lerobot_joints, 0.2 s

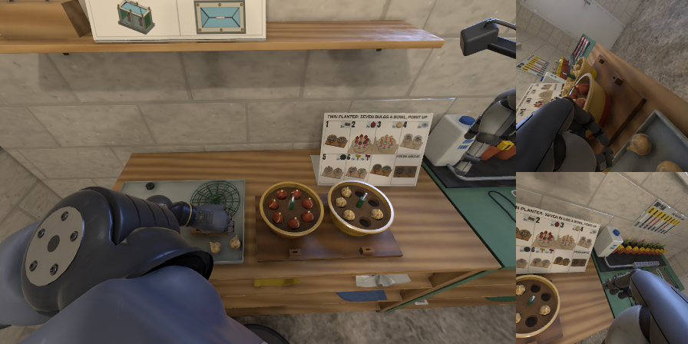R joints 98 20 -70 97 -116 102 -111, 553 -28 463, 0 0 -100, 100 0 0, 96, tips 15 -12 123, 21 106 124, 4 106 125, -13 107 122, -28 104 102. L joints -63 35 31 131 -94 37 101, 262 336 102, 36 4 -93, -59 78 -20, 0, tips 16 -38 122, 17 -57 123, 7 -44 68, -10 -40 61, -21 -39 55. Torso joints 848. Base. Head 43 47. Camera 108 54 699, 49 46 -73, 68 -73 0
{"right_j1.pos": 98.0, "right_j2.pos": 20.2, "right_j3.pos": -69.6, "right_j4.pos": 97.2, "right_j5.pos": -116.2, "right_j6.pos": 101.8, "right_j7.pos": -110.7, "right_grip.pos": 100, "right_thumb_x.pos": 15.0, "right_thumb_y.pos": -12.0, "right_thumb_z.pos": 123.1, "right_index_x.pos": 21.1, "right_index_y.pos": 105.6, "right_index_z.pos": 124.2, "right_middle_x.pos": 4.0, "right_middle_y.pos": 106.2, "right_middle_z.pos": 125.3, "right_ring_x.pos": -12.5, "right_ring_y.pos": 106.7, "right_ring_z.pos": 121.6, "right_little_x.pos": -28.1, "right_little_y.pos": 104.3, "right_little_z.pos": 102.2, "left_j1.pos": -63.2, "left_j2.pos": 35.1, "left_j3.pos": 31.0, "left_j4.pos": 130.9, "left_j5.pos": -93.7, "left_j6.pos": 36.9, "left_j7.pos": 101.0, "left_grip.pos": 0, "left_thumb_x.pos": 16.0, "left_thumb_y.pos": -38.4, "left_thumb_z.pos": 122.1, "left_index_x.pos": 17.0, "left_index_y.pos": -56.8, "left_index_z.pos": 122.9, "left_middle_x.pos": 6.6, "left_middle_y.pos": -43.8, "left_middle_z.pos": 68.3, "left_ring_x.pos": -9.7, "left_ring_y.pos": -39.8, "left_ring_z.pos": 60.5, "left_little_x.pos": -21.1, "left_little_y.pos": -39.5, "left_little_z.pos": 55.1, "t1.pos": 847.7, "forward.pos": 0.0, "left.pos": 0.0, "turn_left.pos": 0.0, "pan.pos": 43.1, "tilt.pos": 47.3}

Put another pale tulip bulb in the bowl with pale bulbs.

{"right_j1.pos": 98.1, "right_j2.pos": 20.1, "right_j3.pos": -69.7, "right_j4.pos": 97.0, "right_j5.pos": -116.2, "right_j6.pos": 101.8, "right_j7.pos": -110.7, "right_grip.pos": 100, "right_thumb_x.pos": 14.9, "right_thumb_y.pos": -11.9, "right_thumb_z.pos": 123.1, "right_index_x.pos": 21.1, "right_index_y.pos": 105.6, "right_index_z.pos": 124.3, "right_middle_x.pos": 3.9, "right_middle_y.pos": 106.2, "right_middle_z.pos": 125.3, "right_ring_x.pos": -12.6, "right_ring_y.pos": 106.7, "right_ring_z.pos": 121.6, "right_little_x.pos": -28.2, "right_little_y.pos": 104.3, "right_little_z.pos": 102.2, "left_j1.pos": -61.5, "left_j2.pos": 38.4, "left_j3.pos": 24.5, "left_j4.pos": 127.2, "left_j5.pos": -91.1, "left_j6.pos": 31.7, "left_j7.pos": 95.6, "left_grip.pos": 2, "left_thumb_x.pos": 14.9, "left_thumb_y.pos": -35.7, "left_thumb_z.pos": 124.8, "left_index_x.pos": 15.3, "left_index_y.pos": -60.6, "left_index_z.pos": 125.6, "left_middle_x.pos": 6.6, "left_middle_y.pos": -43.9, "left_middle_z.pos": 74.5, "left_ring_x.pos": -9.8, "left_ring_y.pos": -39.9, "left_ring_z.pos": 65.6, "left_little_x.pos": -20.9, "left_little_y.pos": -39.5, "left_little_z.pos": 59.8, "t1.pos": 847.2, "forward.pos": 0.0, "left.pos": 0.1, "turn_left.pos": 0.0, "pan.pos": 43.1, "tilt.pos": 47.3}
